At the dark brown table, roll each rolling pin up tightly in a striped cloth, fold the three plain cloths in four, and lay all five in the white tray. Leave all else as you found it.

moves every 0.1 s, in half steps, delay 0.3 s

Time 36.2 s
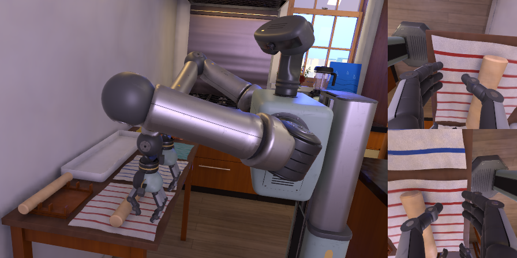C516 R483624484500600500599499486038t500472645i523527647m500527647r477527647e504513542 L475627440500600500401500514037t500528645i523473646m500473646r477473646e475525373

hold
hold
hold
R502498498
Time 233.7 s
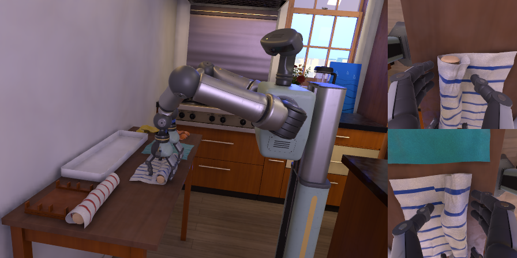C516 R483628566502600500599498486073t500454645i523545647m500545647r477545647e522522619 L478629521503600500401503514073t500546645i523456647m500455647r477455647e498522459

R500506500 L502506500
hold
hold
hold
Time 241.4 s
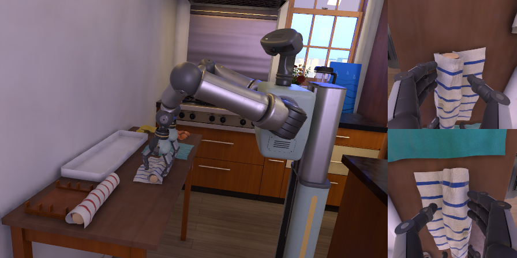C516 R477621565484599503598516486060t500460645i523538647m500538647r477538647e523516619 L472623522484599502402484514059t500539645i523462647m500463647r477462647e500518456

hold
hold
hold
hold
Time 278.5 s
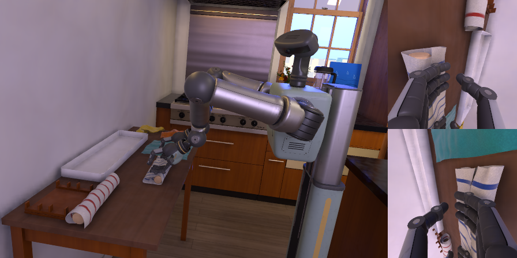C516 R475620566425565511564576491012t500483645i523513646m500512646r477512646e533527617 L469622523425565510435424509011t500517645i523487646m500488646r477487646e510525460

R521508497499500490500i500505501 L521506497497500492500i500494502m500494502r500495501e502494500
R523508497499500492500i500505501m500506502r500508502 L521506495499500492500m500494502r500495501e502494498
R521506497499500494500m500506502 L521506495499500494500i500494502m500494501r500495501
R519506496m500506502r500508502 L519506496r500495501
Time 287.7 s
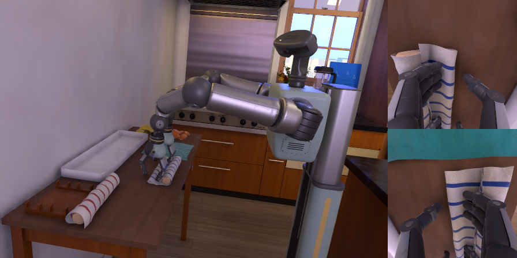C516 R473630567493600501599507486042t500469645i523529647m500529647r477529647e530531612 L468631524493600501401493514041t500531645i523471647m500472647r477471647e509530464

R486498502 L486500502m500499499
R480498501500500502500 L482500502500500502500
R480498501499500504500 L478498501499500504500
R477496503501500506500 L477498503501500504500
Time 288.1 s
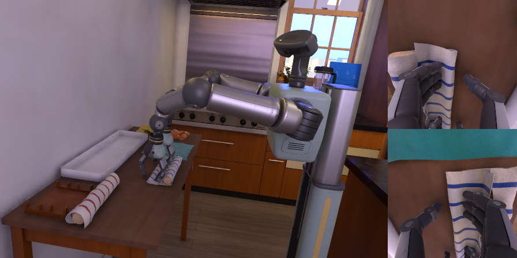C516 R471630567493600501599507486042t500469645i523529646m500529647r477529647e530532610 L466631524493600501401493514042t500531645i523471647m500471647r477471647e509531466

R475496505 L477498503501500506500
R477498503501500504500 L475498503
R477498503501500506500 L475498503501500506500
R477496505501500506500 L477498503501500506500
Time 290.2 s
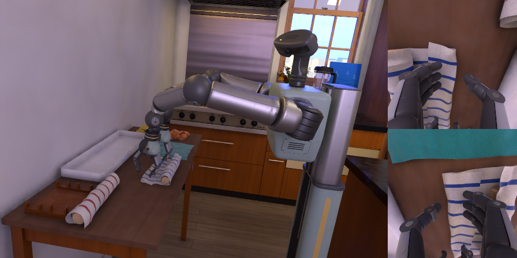C516 R470627567491600501599509486042t500469645i523529647m500529647r477529647e530530611 L462629525491600501401491514042t500531645i523471647m500471646r477471647e509529467

R504506499 L504506499
R502504498
R500502500 L500502500
R496500501 L498502500500500502500
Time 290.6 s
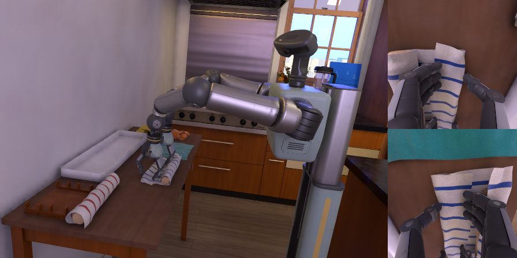C516 R472630567493600501599507486042t500469645i523529647m500529647r477529647e530531611 L464631525493600501401493514042t500531645i523471647m500471646r477471647e509530467

R490500503502500502500 L492502501i500499500r500499500
R484500502501500504500 L486502500499500504500r500499499
R477500503 L482502502
R475500503499500504500 L480500501501500504500
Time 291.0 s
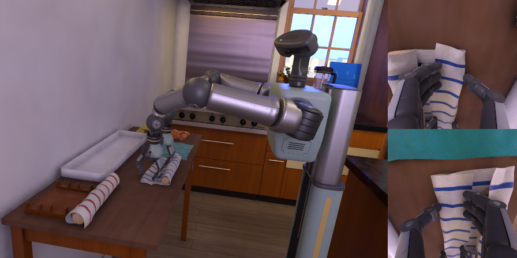C516 R472630567493600501599507486042t500469645i523529646m500529647r477529647e530531610 L464631525493600501401493514042t500531645i523471647m500471646r477471647e509531468

R473500504501500506500 L480500501501500504500i500501500
R473498504 L480500501501500506500
R473498502501500504500 L479500503r500501501
R473500502499500506500 L479500503501500504500m500501501
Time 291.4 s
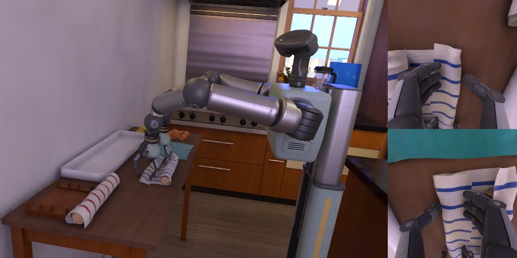C516 R467630568491600501599509486043t500469645i523529646m500530647r477529647e529532608 L460631525491600501401491514042t500531645i523470646m500470646r477470646e509531470

R475498505499500506500 L479500503501500506500i500502501
R477498505501500504500m500499500 L482500502
R486500500 L488502500
L496502499i500501500
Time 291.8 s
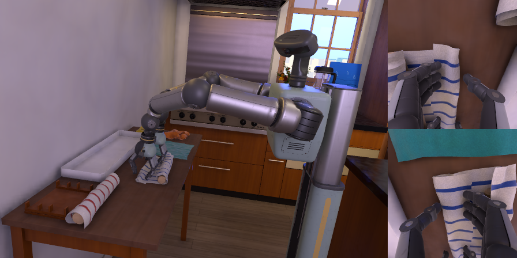C516 R461630569488599501598512486043t500469645i523529646m500530647r477529647e528533606 L455631526488599502402488514042t500531645i523470646m500471647r477471647e509532472

hold
Rm500499500
R502498500t500502500i500499500m500498500r500498500 Lt500498500i500503500m500503500r500502500
R504494501t500505500i500495500m500495500r500495500 L504496499t500495500i500506500m500506500r500506500
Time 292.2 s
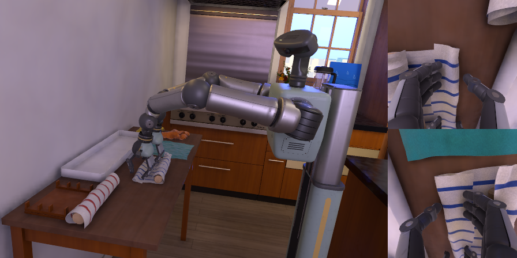C516 R458630569487599502598513486042t500469645i523529646m500529647r477529646e528533604 L453631526487599502402487514042t500531645i523472647m500471647r477471647e509532473

R506490499m500495500 L506492499
R510488499t500506500i500495500m500495500r500495500 L510490499500500500500t500494500i500505500m500506500r500506500
R512488498500500498500t500505500i500495500m500495500r500495500 L512488498500500498500t500494500i500505500m500506500r500506500
R514490498499500496500t500505500i500495500m500495500r500495500 L514492498501500496500t500495500i500505500m500506500r500506500
R514494498499500494500t500505500i500495500m500495500r500495500 L514496498499500496500t500495500i500505500m500506500r500506500
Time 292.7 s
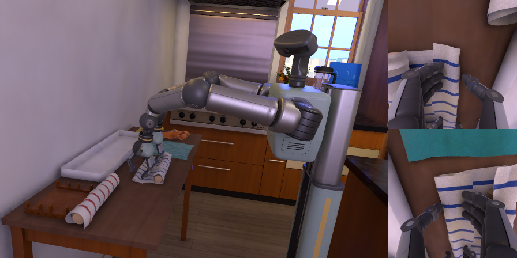C516 R459629569487599502598514486034t500473645i523525646m500525647r477525646e528532605 L453630526487599502402487514033t500527645i523477647m500476647r477476647e509531472

R514498498t500505500i500495500m500495500r500495500 L515498496499500496500t500495500i500505500m500506500r500506500
R517500496499500496500t500505500i500495500m500495500r500495500 L517498496499500496500t500495500i500505500m500506500r500506500
R518500498499500496500t500505500i500495500m500495500r500495500 L517500496501500496500t500495500i500505500m500506500r500506500
R518502498501500496500t500505500i500495500m500495500r500495500 L518502498501500496500t500495500i500506500
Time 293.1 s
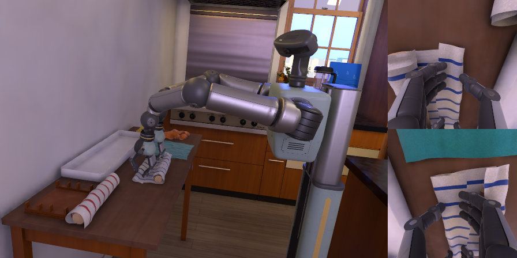C516 R461627569490599502598510486023t500478645i523520646m500519647r477519646e528531605 L456629526490599501402490514020t500521645i523482647m500483647r477483647e509530471

R516504498501500496500t500505500i500495500m500495500r500495500 L518504498t500495500
R515504496t500505500i500495500m500496500r500496500 L516504498t500498499i500501499m500502499
R514504498t500504498i500498499m500498499r500498499 L512502498t500494498i500503499m500504499r500504499
R512502500t500501500i500499500m500499500r500499500 L512502498t500497500i500501500m500501500r500501500
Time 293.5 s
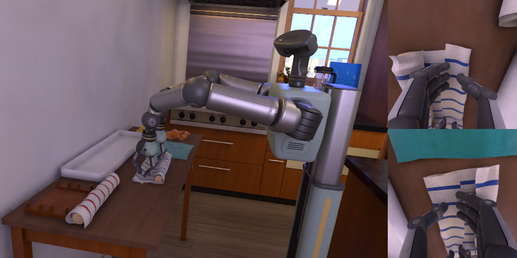C516 R464628568493600501599507486012t500484645i523514646m500514647r477514647e528531606 L459630525493600501401492514009t500516645i523488647m500489647r477489647e509531470

R508502499t500502499i500499500m500499500r500499500 L508502497t500496499i500503500m500502500r500503499
R506502499t500507498i500497499m500496499r500497499 L504502499t500492497i500505498m500504498r500504498
Rt500512495i500494498m500493498r500494498 Lt500500501i500499500m500499500r500499500
Rt500499500i500501500m500500501r500501500
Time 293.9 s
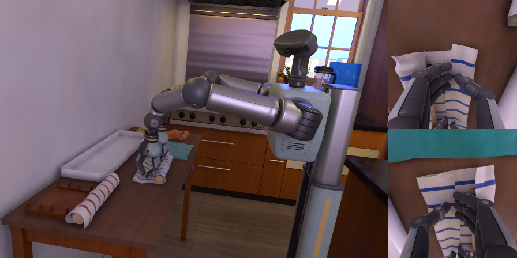C516 R467629568493600501599507486006t500488644i523511646m500511646r477511646e529532608 L462631525493600501401493514002t500512644i523490646m500491646r477491647e509531468

Rt500496502i500502501m500502501r500502501
hold
Rr500501501 Lt500501500
hold
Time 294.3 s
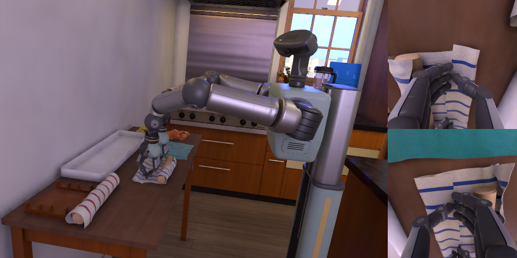C516 R467629568493600501599507486000t500492643i523508645m500509647r477508645e529532608 L462631525493600501401493514001t500510645i523491646m500491646r477491646e509531468

hold
hold
R502500500500500498500 L502502498499500496500
R502504500499500496500 L502504500499500494500
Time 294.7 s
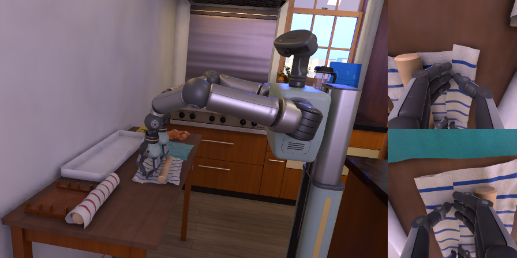C516 R467629568493600501599507486004t500489645i523510646m500510647r477510647e529532608 L462631525493600501401493514003t500511645i523490646m500491646r477490646e509531468

R500506500499500494500 L502506500499500494500
R500506500 L502504500
R502504498501500496500 L500504498500500498500
R504504501 L502504498500500498500m500499500
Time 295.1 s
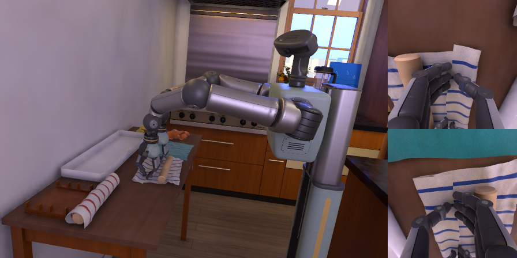C516 R467630568496600500599504486004t500489645i523510646m500510647r477510647e528533606 L462632525496600500401496514003t500511645i523490646m500491646r477490646e508532471

hold
R502504500
Li500500501
Lm500499501r500499501
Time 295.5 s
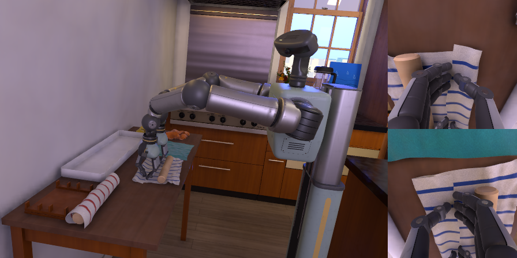C516 R467631568498600501599502486003t500489645i523510646m500510647r477510647e528533605 L462632525498600500401498514003t500511645i523490646m500491646r477491646e508532472

hold
Li500499501m500499501
Rt500497501i500502500m500503500r500502500 Lt500502500i500497501m500497501r500497501
R500504500t500493501i500506501m500507500r500507500 L498504500t500505500i500493500m500492500r500492500
R498504500t500488501i500509501m500512500r500511500 L496504499t500509500i500488500m500487500r500487500
R496504501t500482501i500511501m500516500r500516500 L496504499t500511500i500484500m500483500r500483500
R498504502t500478500i500515500m500518499r500518499 L498504500t500513500i500480500m500480500r500480500
R498504502t500476499i500519500m500519499r500520499 L498504500t500514500i500479500m500479499r500479499
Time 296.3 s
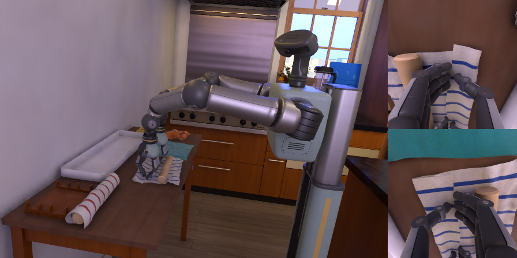C516 R466631568498600501599502486008t500488644i523512646m500513646r477513646e527534604 L461632525498600500401498514008t500514645i523488646m500488646r477488646e508533472

R498504502t500476498i500522499m500519499r500520499 L498504500t500513500i500478499m500479499r500479499
R496502501t500477497i500524499m500517499r500517499 L498504500t500513500i500479499m500480498r500480498
R498502500t500488499i500524498m500515499r500516499 L498504500500500500500t500512500i500479498m500481498r500481498
R498502500t500496501i500523498m500511500r500515499 L498504500t500513500i500481498m500483498r500483498
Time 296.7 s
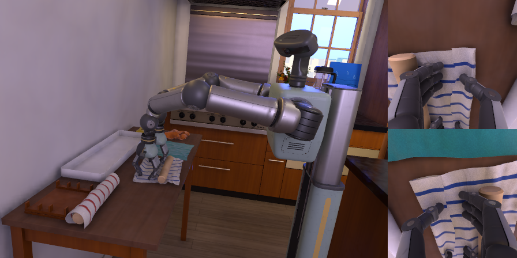C516 R465631568498600501599502486048t500467644i523526646m500532646r477532645e527534603 L460632525498600500401498514042t500527645i523469645m500468645r477468646e509533473

R498500502t500498502i500521498m500511500r500515499 L496502499t500516499i500481498m500494501r500494501
R496500501t500496501i500512499m500511500r500515499 L496502499t500521499i500483499m500500502r500497502
R496500501t500493501i500501502m500513500r500505501 L496500499t500523499i500495502m500501503r500496503
R496500499t500490501i500498503m500514500r500501502 L496502499t500518499i500503503m500498503r500495502
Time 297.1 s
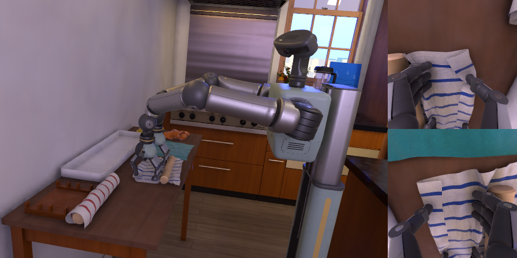C516 R464631568499600501599502486079t500452643i523553644m500549645r477551644e527534601 L459633526498600500401498514075t500539645i523447644m500446644r477447644e509534475

R496500499t500488500i500501502m500515499r500501502 L496504499t500506500i500508503
R496500501t500488501i500505502m500514499r500505502 L496504499t500499501r500497501
R496500501t500490500i500506501m500504500r500506501 L496504499r500501501
R496500499t500494500i500505501m500498501 L496504499t500497501m500502501r500503500
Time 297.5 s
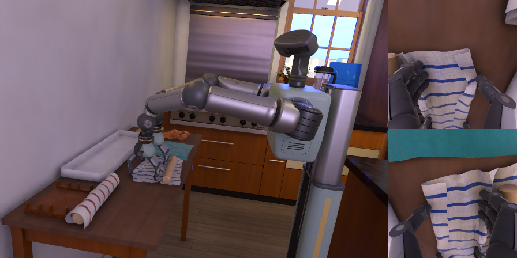C516 R462631568499600501599501486102t500445645i523560645m500564645r477560645e526535600 L457632526499600500401499514100t500561644i523439645m500443646r477442646e509534476

R496500499m500493502 L496504499i500502500r500504500
R496500501m500494502r500501501 L496504499t500499500m500505501r500505500
R496500501 L494504499
R494500499i500499500r500499501 L494504501i500502501m500507501r500503500
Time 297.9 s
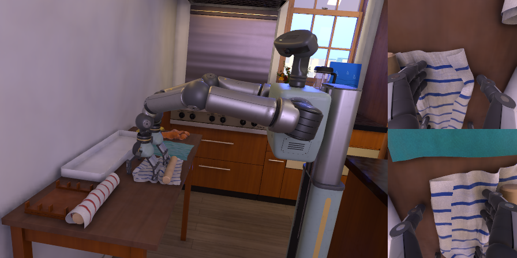C516 R461631569499600501599501486118t500434645i523567647m500570645r477567646e526535598 L456632526499600500401499514100t500558645i523443646m500440647r477441647e509534478

R494500499i500498500r500497500 L494504501m500507500
R496500501i500497500 L494504499m500508500r500502500
R496500501m500499500r500497500 L494504499
R496500501i500498500r500497500 L494504499
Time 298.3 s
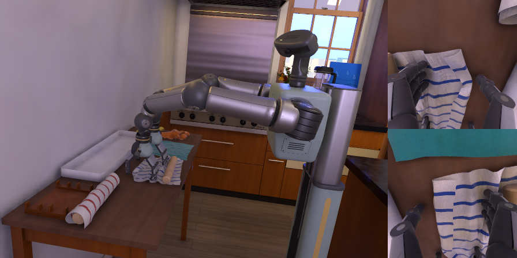C516 R460631569499600501599501486115t500433645i523568647m500566647r477568647e526536597 L455632526499600500401499514099t500558645i523443646m500441647r477444646e509535480

R496500501m500498500 L494504499i500504501
R496500501 L494504499
R494500499 L494504501
R494500499r500499501 L494504501i500505501m500502501
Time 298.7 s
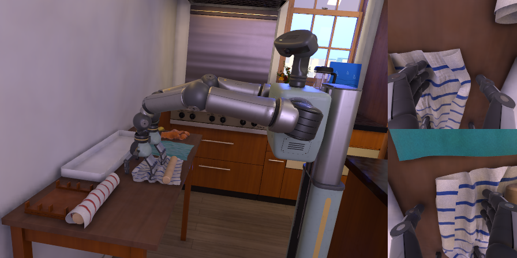C516 R458631569499600500599501486115t500433645i523565647m500566647r477565646e525536596 L453632526499600500401499514094t500557645i523442646m500446646r477445646e509535481

R496500499 L496504499r500500501
R496500501 L494504499
R496500501 L494504499i500505501m500502501
R496500501m500500501 L496504499r500501500
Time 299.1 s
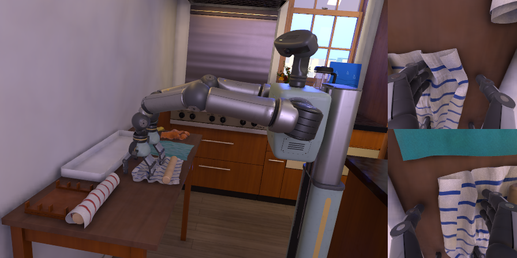C516 R457631569499600500599501486114t500433645i523565647m500565646r477565647e525537594 L452632527499600500401499514095t500557645i523442647m500445647r477445646e510536483

R496500499m500501500 L498506500i500505500r500501500
R496500499r500497500 Lm500502500
R496500501
R494500501m500499500
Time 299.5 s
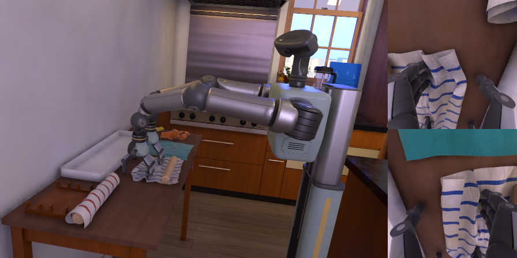C516 R456631570499600500599501486114t500433645i523565647m500565647r477566647e525537592 L451632527499600500401499514096t500557645i523444647m500444647r477444647e510537484

R494498501
R496498499r500498501 Li500502500
Rr500499501 Lr500501499
Rr500500501
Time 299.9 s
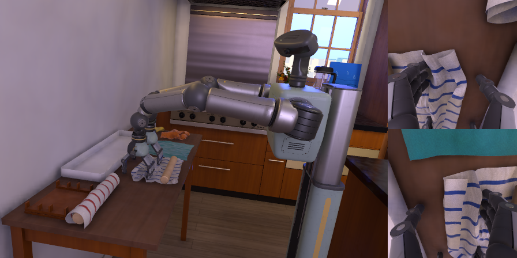C516 R454631570499600500599501486114t500433645i523565646m500565646r477565646e524538590 L451632527499600500401499514095t500557645i523446646m500444647r477444647e510537484

R502500500 Li500501501
hold
Rr500499500 Li500501501r500499501
hold
R504498501t500502500i500498500m500498500 L502504498t500498500i500503500m500503500r500504501
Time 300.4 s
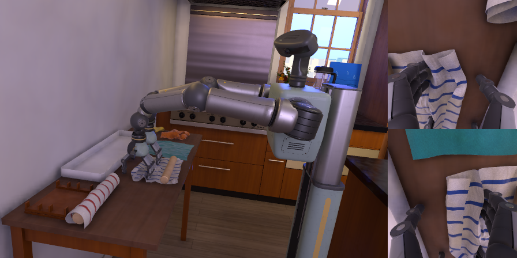C516 R453631570499600500599501486114t500433645i523565646m500565646r477565647e524538589 L451632527499600500401499514096t500557645i523445646m500444646r477445646e510537484

R506494501499500504500t500505500i500494500m500494500r500496500 L506498499501500504500t500495500i500506500m500506500r500509500
R510488499501500506500t500509500i500491500m500491500r500493500 L508492497501500506500t500491500i500509500m500509500r500512500
R514482498501500506500t500510500i500489500m500489500r500490500 L512484498501500508500t500489500i500511500m500511500r500512500
R516478498501500508500t500508500i500489500m500489500r500489500 L514478498503500510500i500512500m500511500r500511500
R516478498500500512500t500507500i500489500m500489500r500489500 L516478498502500512500t500493500i500512500m500511500r500511500
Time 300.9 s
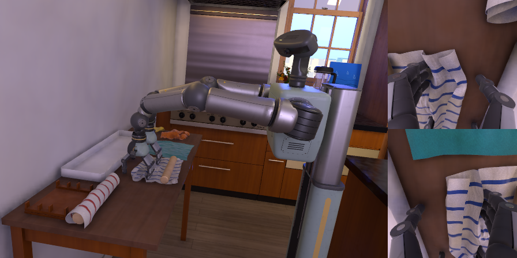C516 R454631570497600500599503486107t500436645i523561646m500561646r477563647e525537593 L451632527498600500401498514090t500555645i523448646m500447647r477449647e509535482

R516478498502500512500t500506500i500488500m500488500r500489500 L516480498502500514500t500494500i500512500m500512500r500512500
R514480498502500512500t500506500i500488500m500488500r500489500 L512480498502500514500t500493500i500511500m500512500r500511500
R510480497502500514500t500507500i500488500m500488500r500489500 L510482497502500512500t500492500i500505500m500505500r500505500
R512482500502500512500t500509500i500488500m500488500r500488500 L510482497502500512500t500491500i500504500m500505500r500504500e503482478
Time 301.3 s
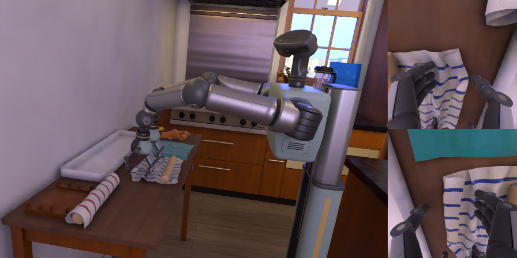C516 R456626569490599501598510486086t500445645i523548646m500548646r477550647e527532602 L453628526490599501402490514068t500546645i523462647m500460647r477462647e509530472

R512482500500500512500t500510500i500490500m500490500r500488500 L512482500502500514500t500489500m500503500
R512484498500500514500t500510500i500495500m500495500r500494500 L512486500502500514500t500498500i500503500r500503500
R512488498502500514500t500509500i500496500m500496500r500495500 L512488498502500514500t500493498i500506499m500506499r500505499
R512492498502500512500t500510500r500496500 L512490498502500512500t500498500i500501500m500501500r500501500
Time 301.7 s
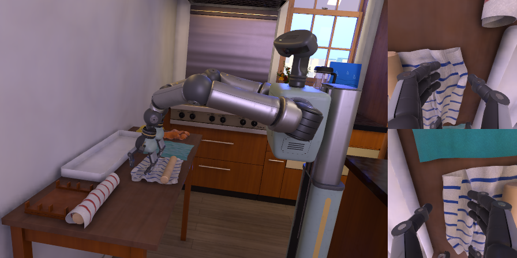C516 R458622569480598503597520487064t500453645i523534646m500534647r477537647e530528609 L455624526480598503403480514051t500538645i523469647m500469647r477470647e510526466

R512492498502500512500t500507500i500499500m500499500r500499500 L510492497502500512500t500496499i500501500m500501500r500501500
R510492497502500514500t500504499i500497500m500497500r500496499 L510494497502500514500t500498500i500498500m500498500r500498500
R512494500502500514500i500499500m500499500r500499499 L512496500502500514500t500499500r500498500
R512496500501500510500t500504500r500499500e505496509 L512496500502500512500m500499500
